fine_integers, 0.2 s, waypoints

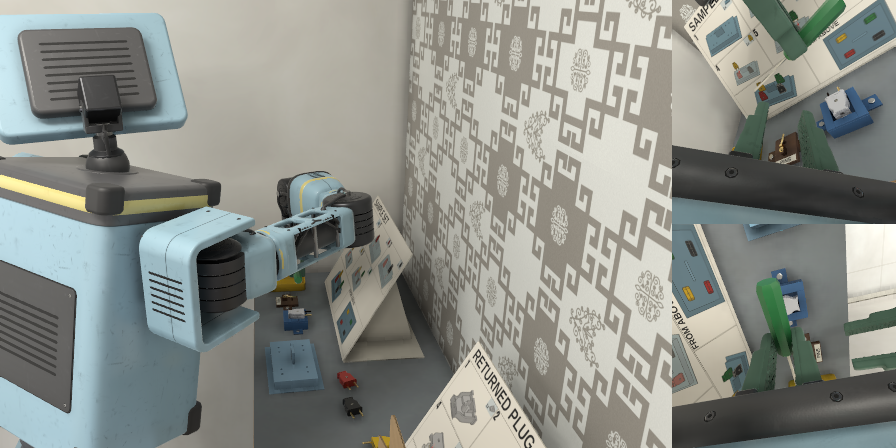R 524 -34 148, 0 0 -100, -64 76 0, 17. L 499 51 120, 74 -64 -22, -54 -35 -77, 32. Base. Camera -632 -897 812, 79 51 -35, 55 -84 1
52357,-3386,14805,10770,-29509,24,1706,49930,5062,12025,-16273,17188,-18785,3168,0,0,0

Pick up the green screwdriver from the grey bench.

52368,-3392,14852,10767,-29535,5,4,51423,4152,12855,-11679,17431,-18778,3168,-11,0,-3
